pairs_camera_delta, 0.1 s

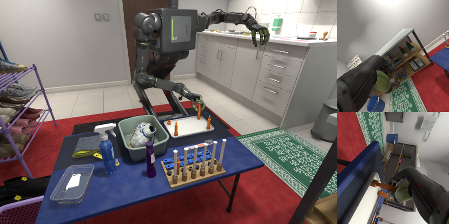R 217 -17 1202, 20 85 -49, 98 -13 17, 13, tips 15 32 124, 24 60 125, 7 60 125, -10 42 58, -22 42 52. L 585 -442 1112, 12 99 10, -24 -7 97, 30, tips 15 -24 124, 21 -69 126, 4 -70 125, -13 -71 121, -27 -72 110. Base. Camera 631, 0 -88 -47

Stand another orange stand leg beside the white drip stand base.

R: position x=+0 y=+5 z=+3 grip=-13 thumb thumb_x=+1 thumb_y=+7 thumb_z=-2 index index_x=-1 index_y=-5 index_z=-1 middle middle_x=-1 middle_y=-2 middle_z=+0 ring ring_x=+0 ring_y=+0 ring_z=+0 little little_x=+0 little_y=+0 little_z=+0 | L: position x=+0 y=+0 z=+0 grip=+1 thumb thumb_x=+0 thumb_y=+0 thumb_z=+0 index index_x=+0 index_y=+0 index_z=+0 middle middle_x=+0 middle_y=+0 middle_z=+0 little little_x=+0 little_y=+0 little_z=+0 | base forward=+0 left=+0 turn_left=+0.0
